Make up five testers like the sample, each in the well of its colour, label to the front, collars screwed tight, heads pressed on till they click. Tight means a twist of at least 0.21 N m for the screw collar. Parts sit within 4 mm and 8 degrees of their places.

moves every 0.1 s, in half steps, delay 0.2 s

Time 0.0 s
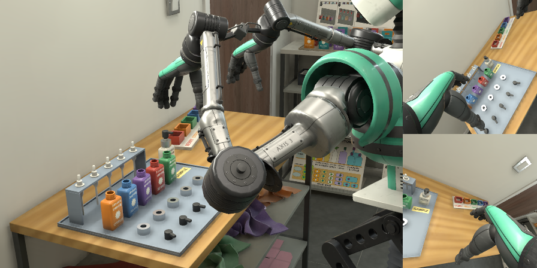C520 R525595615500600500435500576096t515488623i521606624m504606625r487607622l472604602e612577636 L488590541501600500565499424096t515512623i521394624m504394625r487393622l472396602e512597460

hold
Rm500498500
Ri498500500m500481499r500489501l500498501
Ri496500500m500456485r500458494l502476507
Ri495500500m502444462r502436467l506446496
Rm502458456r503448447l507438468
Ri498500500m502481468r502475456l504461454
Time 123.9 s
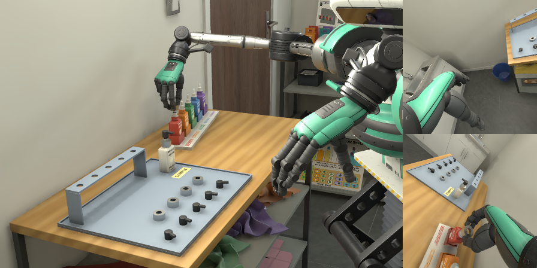C520 R472623659500600500456500410022t515527624i524564625m507565625r490543556l478542551e560580664 L542590442500600501599499517096t515512623i521394624m504394625r487393622l472396602e625597422

R500516500
hold
hold
R500502500500526500500
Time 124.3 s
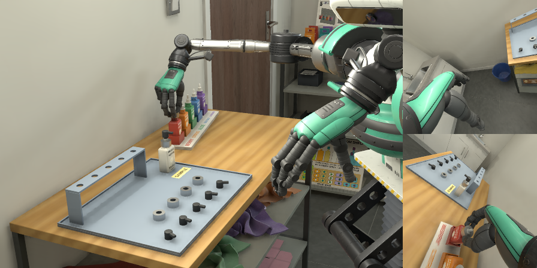C520 R472629659500600500456500410022t516527624i524563625m507565625r490543556l478542551e560581664 L542590442500600501599499517096t515512623i521394624m504394625r487393622l472396602e625597422

R500502500500554500500t502514497m499494498
R502502500500578500500
R504502501500594500500
R502502500500596502500
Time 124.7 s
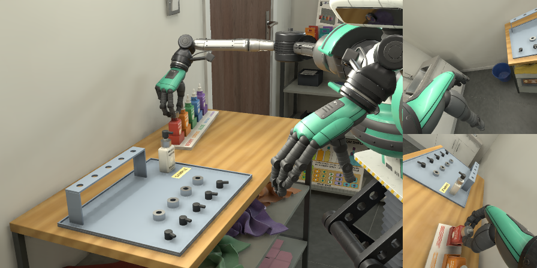C520 R472629658500600500441500420022t515527624i524563625m506565625r490543556l478542551e566580667 L542590442500600501599499517096t515512623i521394624m504394625r487393622l472396602e625597422

R502502498500590502500
R502502498500588500500
R502502498500588500500
R500502498500590500500
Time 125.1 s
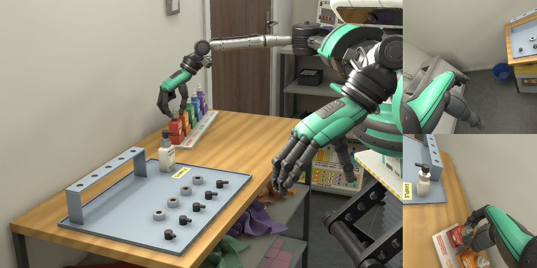C520 R472629658500600500404500474021t515527624i524563625m506565625r490543556l478542551e579576672 L542590442500600501598499517096t515512623i521394624m504394625r487393622l472396602e625597422

R498502498500598500500
R498502498502606500500
R498502498502610500500
R498502498502612500500e418522469
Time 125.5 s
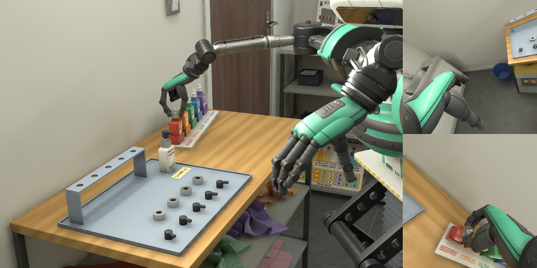C520 R473629658500600499408501539022t515527624i524563625m506565625r490543556l478542551e578576671 L542590442500600501599500517096t515512623i521394624m504394625r487393622l472396602e625597422

R498502498502614500500
R498502498502614498500
R498502498500602498500
R498502498500584498500
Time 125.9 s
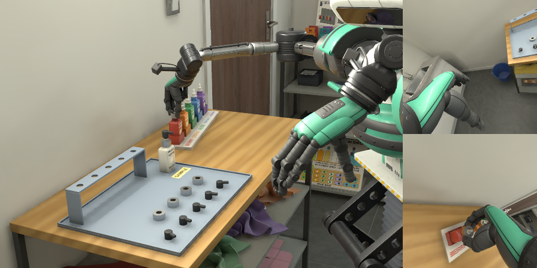C520 R472629658499600499465500594022t515527624i524563625m506565625r490543556l478542551e562581665 L542590442500600501599500517096t515512623i521394624m504394625r487393622l472396602e625597422

R501504496500574498500e442502453
R501502496500556498500e456482463
R500502498500528498500
hold
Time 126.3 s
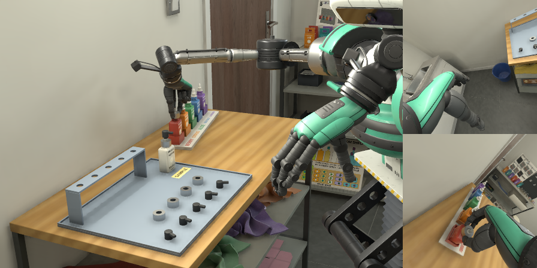C520 R472629658499600500529501596021t515528624i524564625m506566625r490543556l478542551e548584655 L542590442500600501599500517096t515512623i521394624m504394625r487393622l472396602e625597422

hold
R500502498500500500500
hold
hold
R500500500
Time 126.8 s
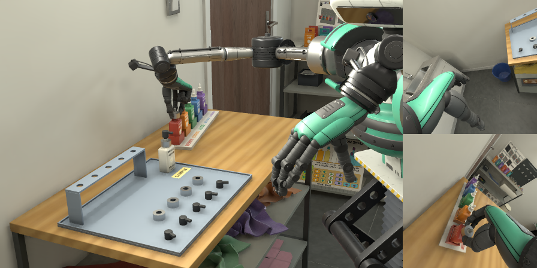C520 R472629658500600500540500591022t515528624i524564625m506566625r490543556l478542551e545582653 L542590442500600501599499517096t515512623i521394624m504394625r487393622l472396602e625597422

hold
hold
hold
R500500500
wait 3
Rt502510498i499494499m500496499
R500502498500494500500t501503500i500498500m500499500
R500502498500476500500t500499500i500501500m500501500
R500504498500454500500t500499500i500501500m500501500
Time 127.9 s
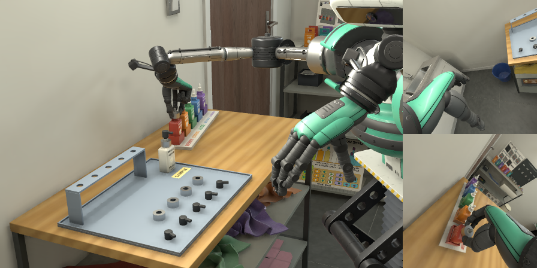C520 R472629658500600500540500592022t515528625i524564626m506566625r490543556l478542551e545581653 L542590442500600501599499517096t515512623i521394624m504394625r487393622l472396602e625597422

R500504500500424500500t499498500i500502500m500502500
R500502502500400500500t499498500m500503500
R502498502498390500500t499494500i499507500m500506500r500499502l500499501
R504498501498388500500i499506499r500498504l500498504
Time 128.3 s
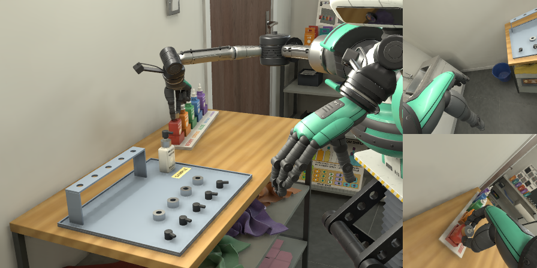C520 R472630658500600500498500600026t516526625i525567626m506568625r490543556l478542551e552581658 L542590442500600501599499517096t515512623i521394624m504394625r487393622l472396602e625597422

R502498500500386500500r500497505l501497504
R500498500500388502500r500499506l501499505
R500498502498394502500t500500499
R502498502498402502500r500500504l500500503
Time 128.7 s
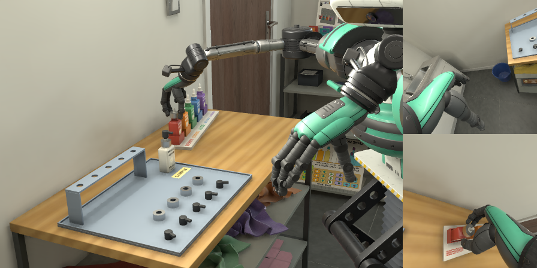C520 R472630658501600501425500567037t515520625i524573625m506573625r490540560l478539555e570578669 L542590442500600501599499517096t515512623i521394624m504394625r487393622l472396602e625597422

R499498504498408502500l500499502
R499498504498412502500r500500502l500500502
R499498504498414502500
R499498504498412502500r500500501
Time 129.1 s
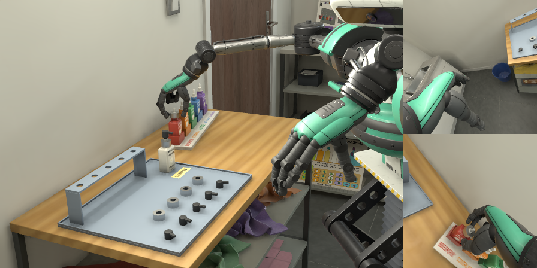C520 R472630658501600500400501501037t515520624i524573625m506573625r490540565l478539558e580576672 L542590442500600501598500517096t515512623i521394624m504394625r487393622l472396602e625597422

R497498504498410500500
R498498502498406500500
R498498502498396500500e413512464
R500500500498414500500
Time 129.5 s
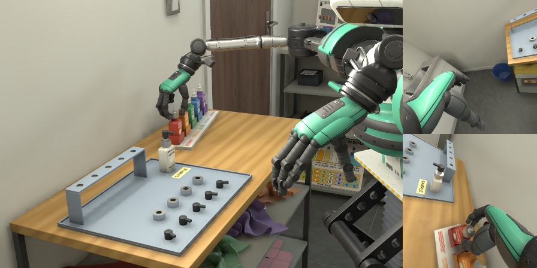C520 R472630659501600500420501440037t515520624i524573625m506573625r490540566l478539559e575577670 L542590442500600501599500517096t515512623i521394624m504394625r487393622l472396602e625597422

R498496498500456502500
R502500500500488500500
hold
hold
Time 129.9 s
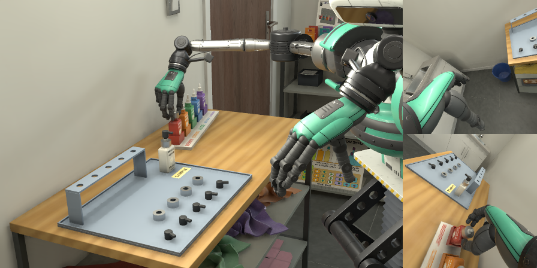C520 R472630658499600500457499410037t515520624i524573625m506573625r490540566l478539559e561579664 L542590442500600501599499517096t515512623i521394624m504394625r487393622l472396602e625597422

R500500502t500504500i500496500m500495500
R497498504
Ri500496500
Rt500503500i500496500m501495500
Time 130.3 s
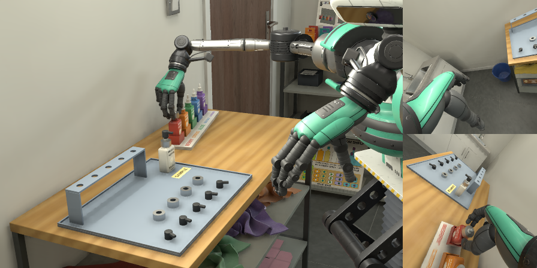C520 R472630659500600499457499410034t515522624i524571625m506571625r490540566l478539559e560579664 L542590442500600501599499517096t515512623i521394624m504394625r487393622l472396602e625597422

Ri500496500m501495500
Rt500503500i500496500m500495500
Rt500500501i500496500m499500500
R502500500500504500500t500498500i500496500
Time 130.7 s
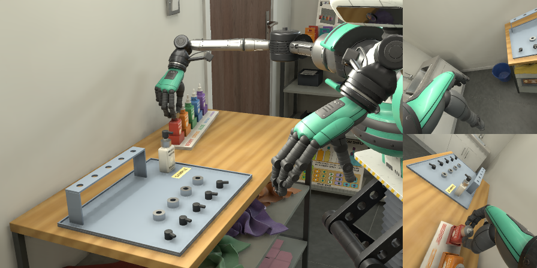C520 R472629659500600499457499410026t515525624i524566625m507566625r490540566l478539559e560579664 L542590442500600501598499517096t515512623i521394624m504394625r487393622l472396602e625597422

R502500500500526500500i500498500m500501500
R502500502500554500500t500506499m500496499
R502500502500578500500t501511498i499498499m500494498r500500497l501500498
R502500502500592500500t501511498i499497499m500494498
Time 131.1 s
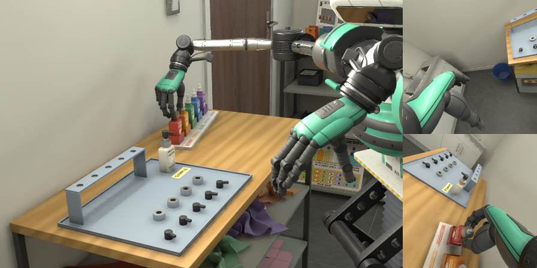C520 R472629659500600500445500416026t515523624i524563625m506566625r490540566l478539559e562579665 L542590442500600501599499517096t515512623i521394624m504394625r487393622l472396602e625597422

R502500500500594500500t502510498i499495499m500493498r500500497l501500497
R502500498500590502500t501511497i499494498r500500497
R502500498502588502500t502513497m500492497r500500497l500500498
R502500500500588500500r500500497l500500498
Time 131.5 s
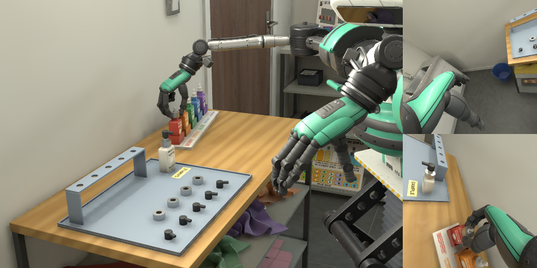C520 R472629659501600500406501466022t515526624i524563625m506565625r490540563l479540557e576576671 L542590442500600501598499517096t515512623i521394624m504394625r487393622l472396602e625597422

R500500500500590500500r500500497l500500498
R500500500500598500500l500501498
R500500500502606500500r500501497l500501498
R500500500502610500500
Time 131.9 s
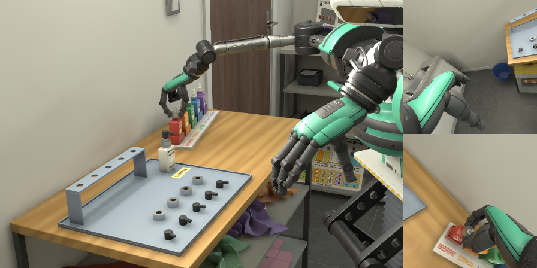C520 R473630659500600499405500530022t515527624i524563625m506565625r490540559l479540554e580575672 L542590442500600501598499517096t515512623i521394624m504394625r487393622l472396602e625597422

R498500498502612500500e414518468
R498500498500614498500r499501499l500501499
R500498500500614498500
R500500500500614498500e407512440
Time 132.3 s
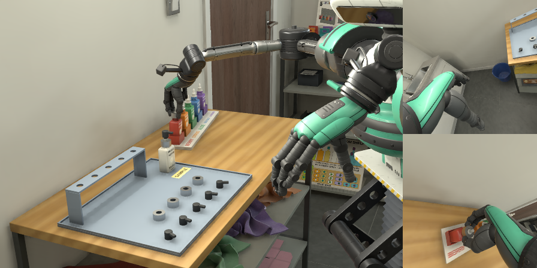C520 R472630659499600500456500590022t515527624i524563625m506565625r490541557l479541552e568579668 L542590442500600501599499517096t515512623i521394624m504394625r487393622l472396602e625597422

R500500498501612496500r500501499l500500499
R503498496501580496500
R503500496500536498500
hold
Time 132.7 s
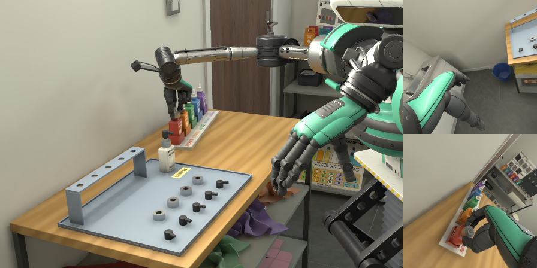C520 R472630659499600500533501594022t515527624i524563625m506565625r490542556l478542551e549581656 L542590442500600501598500517096t515512623i521394624m504394625r487393622l472396602e625597422

hold
R502498500500500498500
Rt501512497i499495499m500493498r500501500
Rt500505499i500498500m500497499
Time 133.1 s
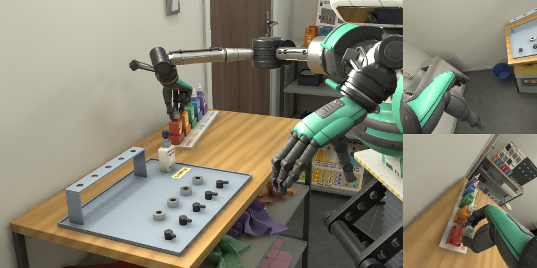C520 R473630659499600500541500591022t515527624i524563625m506565625r490542556l478541551e546582653 L542590442500600501599500517096t515512623i521394624m504394625r487393622l472396602e625597422

R500498500500498500500t500499500i500501500m500500499r500499500
R500498500500482500500m500501500r500499500
R500498500500460500500t500498500i500502500m500502500
R502500500500432500500t500498500i500502500m500502500
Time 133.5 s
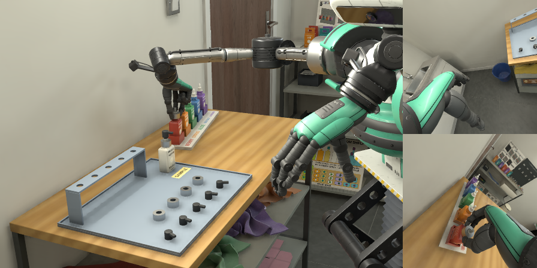C520 R472630659500600500539500592024t515525624i524564625m506566625r490542556l478541551e546582653 L542590442500600501598499517096t515512623i521394624m504394625r487393622l472396602e625597422

R502500500500406500500t500496500i500504500m500504500
R502500500500392500500t500495500i500506500m500506500r500499504l500499503
R502498500500388500500t500497500i500506500r500499503
R500500498498386500500t500499500r500499507l501498506
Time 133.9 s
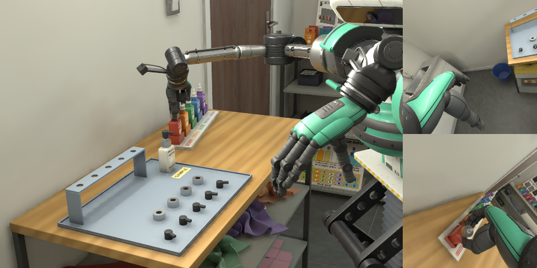C520 R472630659500600500485500599030t515522624i524567625m506569625r490542556l478541551e555581661 L542590442500600501599499517096t515512623i521394624m504394625r487393622l472396602e625597422

R500498498498386500500l501499503
R500498500498392502500r500500503
R500498502498400502500r500500502l500500502
R500498502498406502500r500500502
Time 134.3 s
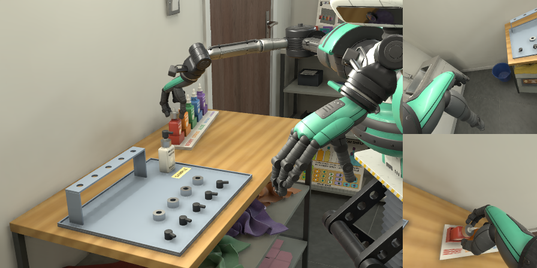C520 R473630659501600501417501556037t515520624i524572625m506573626r490541563l478539556e573577670 L542590442500600501599499517096t515512623i521394624m504394625r487393622l472396602e625597422

R500498502498410502500
R499498504498414502500r500500502l500500502
R497498504498414502500
R498498502498412502500l501500501
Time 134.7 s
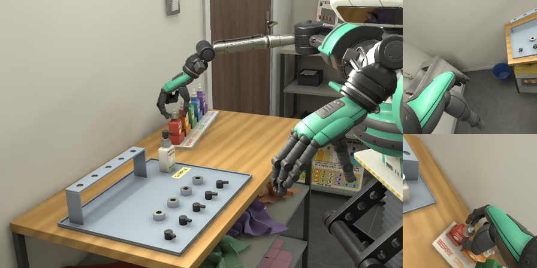C520 R473630659501600501400501490037t515520624i524572625m506573626r490541565l478539558e580575672 L542590442500600501598499517096t515512623i521394624m504394625r487393622l472396602e625597422

R498498500498408500500
R498500500498398498500e416514468
R498498500498404500500
R496494499498442502500
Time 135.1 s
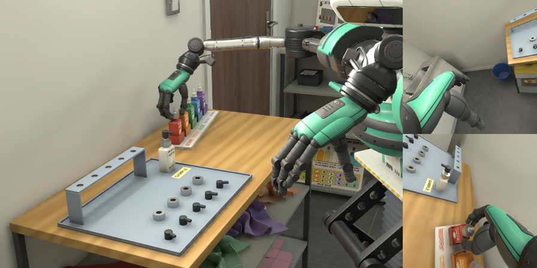C520 R473630659500600500428501431037t515520624i524573625m506573626r490541566l479539559e573578670 L542590442500600501599500517096t515512623i521394624m504394625r487393622l472396602e625597422

hold
hold
hold
R502500500t500503500i500497500m500496500
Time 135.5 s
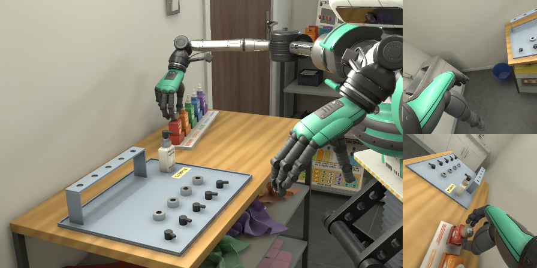C520 R472630659500600499456499410037t515520624i524573625m506573626r490541566l479539559e560579664 L542590442500600501599499517096t515512623i521394624m504394625r487393622l472396602e625597422

R502502502t500505500i500495500m500495500
Rm500495500
Rt500504500i500495500m500494500
R500498500500498500500t500503500i500495500m500494500
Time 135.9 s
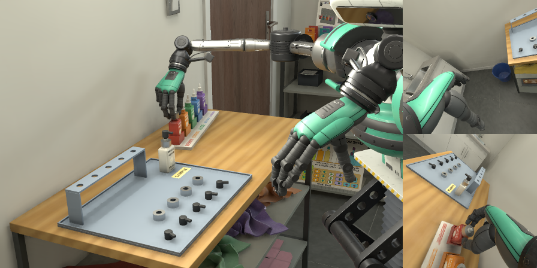C520 R472630659500600499456499410030t515524624i524569625m506569626r490541566l479539559e560579664 L542590442500600501599499517096t515512623i521394624m504394625r487393622l472396602e625597422

Rt500503500m500499499
R500500500t500499500i499500500m500499499
R500500500500506500500t500505499i499498500m500497499r500500499
R500500500500528500500t501510497i499496498m500493498r500500497l500500497
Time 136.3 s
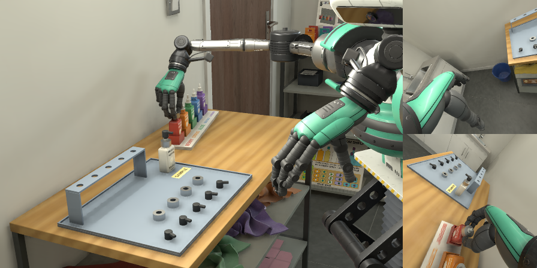C520 R472630659500600499457499410025t515526624i524565626m506566626r490541566l479539559e560579664 L542590442500600501598499517096t515512623i521394624m504394625r487393622l472396602e625597422

R502500500500552500500t501510498i499495499
R504500503502576500500t502510498r500500497
R504500503502592500500t502511498i499495499m500493498r500500497l501501498
R502500500500596502500t502513497i499494498l501501498
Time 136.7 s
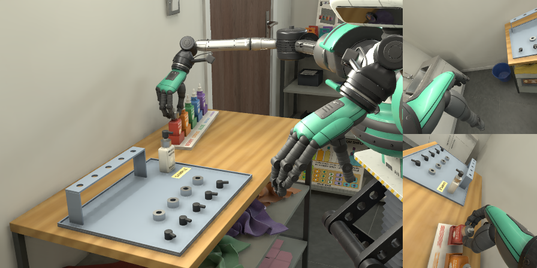C520 R472630659500600500435500424023t515527624i524565625m506565625r490541563l479539557e566579667 L542590442500600501599499517096t515512623i521394624m504394625r487393622l472396602e625597422

R502500498500592502500i499493498r500500497l501501498
R502500498500588500500r500500497l500500498
R502500500500586500500l500500498
R500500500500588502500i499494498r500501497l500500498
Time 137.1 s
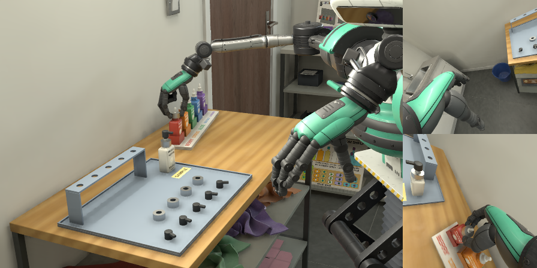C520 R473630659500600500402500482022t515527624i524565625m507565625r490541560l479540554e579576672 L542590442500600501598499517096t515512623i521394624m504394625r487393622l472396602e625597422

R500500500502596500500
R500500500502606500500
R500500500502612500500r499501499l500501499
R498500498500614500500e414518468
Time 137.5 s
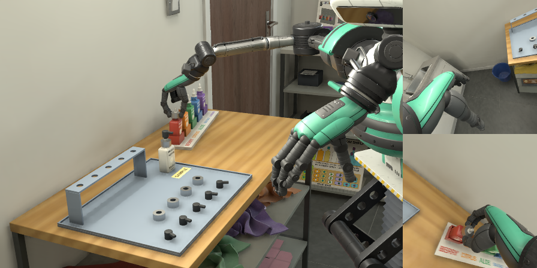C520 R473630659500600500412500548022t515527624i524565625m507565626r491541557l479540552e578576672 L542590442500600501598499517096t515512623i521394624m504394625r487393622l472396602e625597422

R498500498500612498500
R500500500502612498500
R500500498500614498500e405512440
R500500498500612498500
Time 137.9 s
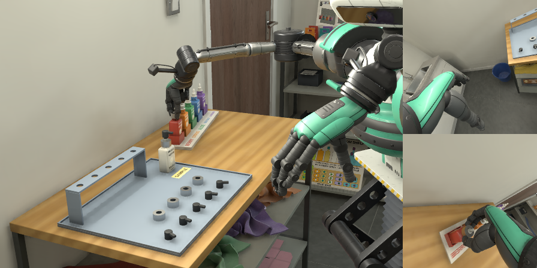C520 R473630659499600499475500597022t515527624i524565625m507565626r490542557l478541551e563579666 L542590442500600501599500517096t515512623i521394624m504394625r487393622l472396602e625597422

R500498498503580496500
R503500496501536496500
hold
hold
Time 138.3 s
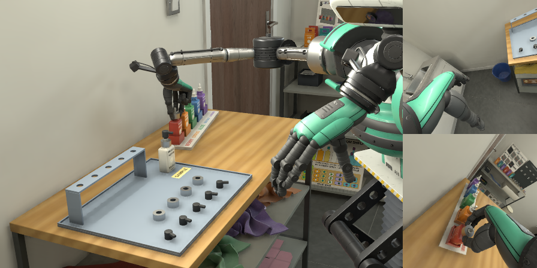C520 R472630659500600500540500592022t515527624i524565625m507565626r490542557l478541551e547582654 L542590442500600501598499517096t515512623i521394624m504394625r487393622l472396602e625597422

hold
hold
Rt501511497i499495499r500501499
R500498500500494500500t500505499i500498500m500497499
R502498500500476500500t500499500i500501500m500501500r500499500
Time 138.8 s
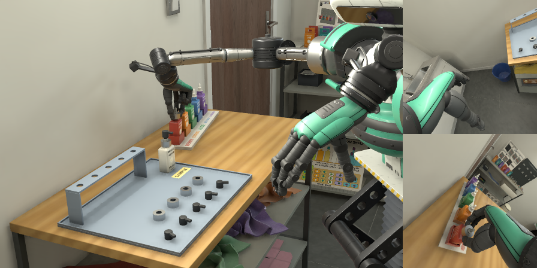C520 R473630659500600500541500591022t515527624i524565625m507565626r490542557l478541551e546582653 L542590442500600501598499517096t515512623i521394624m504394625r487393622l472396602e625597422

R502500502500454500500t500499500r500499500
R500500502500424500500t500498500i500502500m500502500
R500498500500400500500t500498500i500502500m500503500
R502498500500390500500t500496500i500504500m500504500
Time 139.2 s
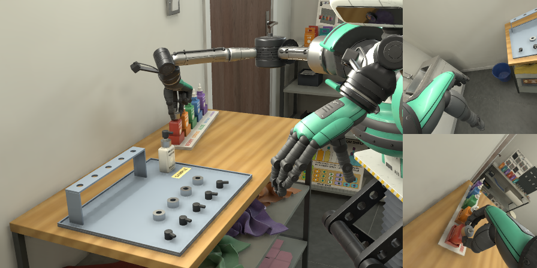C520 R473630659500600500524500597025t515526624i524566625m507566626r490542556l478541551e549582656 L542590442500600501599499517096t515512623i521394624m504394625r487393622l472396602e625597422

R502498500498388500500t500495500i500505500m500506500r500499502l500500503
R500500500498386500500t500497500r500499506l500499503
R500500498498388502500l500499504
R500498500498394502500i500501500l501498504
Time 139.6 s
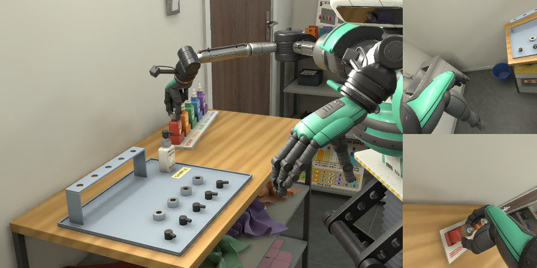C520 R473630659501600500450500587033t515522624i524570625m507570626r490541557l478541552e566579667 L542590442500600501599499517096t515512623i521394624m504394625r487393622l472396602e625597422

R500498502498402502500m500500499r500500502l500500503
R500498502498408502500r500500502l500500502
R498498502498410502500r500500502l500500502
R497498504498412502500r500500502l501499502
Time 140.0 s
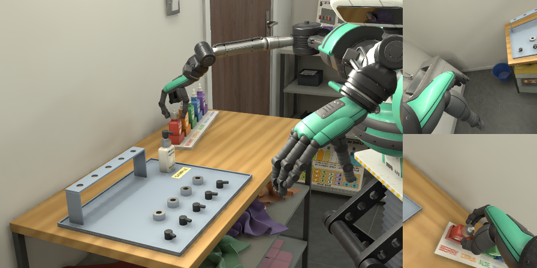C520 R473631659501600501403501526037t515521624i524572625m507573626r490540563l479540557e579576672 L542590442500600501598499517096t515512623i521394624m504394625r487393622l472396602e625597422

R497498504498412502500r500500502
R498498502498412502500
R496498499498406500500
R498498500498396498500e409516463
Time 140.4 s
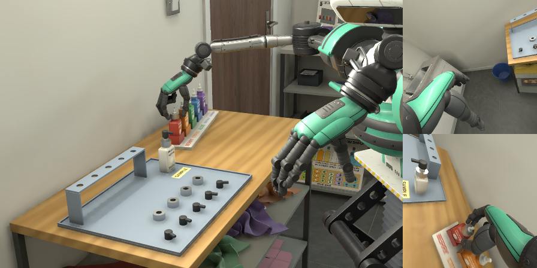C520 R473631659501600501408501462037t515521624i524573625m507573625r490540565l479539559e577576671 L542590442500600501599500517096t515512623i521394624m504394625r487393622l472396602e625597422

R498498498498414500500
R498494498498456502500
hold
R502498500500498498500
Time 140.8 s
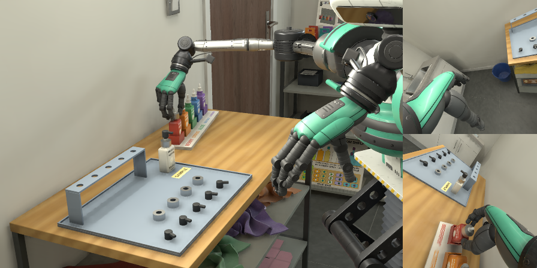C520 R472630659500600500452500412037t515521624i524573625m507573625r490540566l479539559e562579665 L542590442500600501598499517096t515512623i521394624m504394625r487393622l472396602e625597422

hold
hold
hold
hold
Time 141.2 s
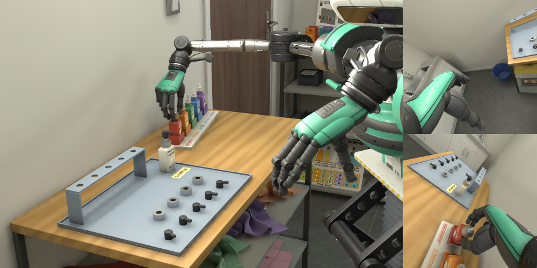C520 R472630659500600499457500410037t515521624i524573625m507573625r490540566l479539559e560580664 L542590442500600501598500517096t515512623i521394624m504394625r487393622l472396602e625597422

R500500500t500502500i500497500m500498500
Rt500505500i500495500m500496500
Rm500496500
Rt500504500i500495500m500496500
Rt500504500i500495500m500496500
